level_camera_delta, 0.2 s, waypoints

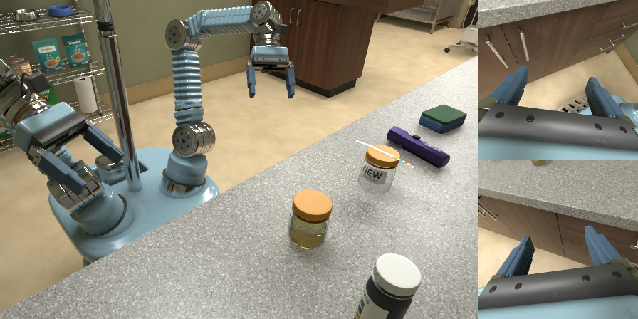R -224 344 463, 77 56 -31, -35 -4 -94, 84. L 97 370 855, 7 66 -75, -99 -5 -14, 94. Camera 1312, 2 57 82, 100 -3 0

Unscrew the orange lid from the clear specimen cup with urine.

R552482455499508497500 L500500500
